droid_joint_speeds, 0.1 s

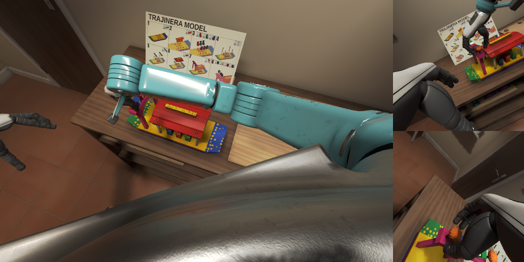R joints 52 -1 -66 84 20 -78 29, 471 90 212, 8 -14 -99, 79 61 -2, 40, tips 15 19 125, 21 74 126, 4 74 126. L joints 2 53 8 113 83 -77 -11, 375 326 263, -16 -25 -96, -84 54 0, 96, tips 15 12 123, 21 -106 124, 4 -106 125. Torso joints 463. Base. Head -17 63. Camera 87 -19 680, 43 -13 -89, -30 -96 0

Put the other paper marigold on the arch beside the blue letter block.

[0.00, 0.00, 0.00, 0.01, 0.00, -0.01, 0.00, 0.56, 0.000, 0.000, 0.000, 0.000, 0.000, 0.000, 0.000, 0.000, 0.000, 0.00, 0.00, 0.00, 0.00, 0.00, 0.00, 0.00, 0.00, 0.000, 0.000, 0.000, 0.000, 0.000, 0.000, 0.000, 0.000, 0.000, 0.001, 0.000, 0.000, 0.00, 0.00, 0.00]
